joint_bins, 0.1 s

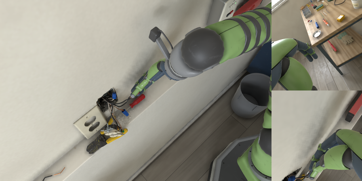R joints -25 -25 -25 93 126 -94 -19, 368 -609 117, 72 -24 -65, -69 -34 -64, 2, tips 14 33 146, 22 44 142, 6 55 144. L joints -54 21 -5 73 -39 77 49, 518 -54 126, 0 0 -100, -100 0 0, 118, tips 15 27 141, 23 -110 144, 6 -110 144. Torso joints 173. Camera 528 -375 688, -25 -37 -89, -75 66 -6

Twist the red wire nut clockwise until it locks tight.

128 128 128 128 128 128 128 0 127 121 129 129 129 129 128 133 130 128 128 128 128 128 128 128 255 128 128 128 128 128 128 128 128 128 128
